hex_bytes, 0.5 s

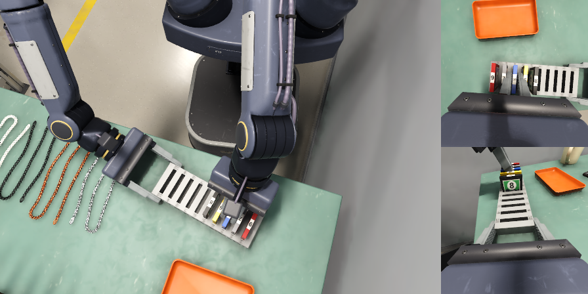R -125 682 167, 78 45 -44, -49 0 -87, 77. L 14 640 89, -21 90 -38, -87 0 49, 12. Camera 1501, -1 94 34, 100 1 0

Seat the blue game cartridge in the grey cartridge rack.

80080080080080080063D85A7FB744800800800FFC
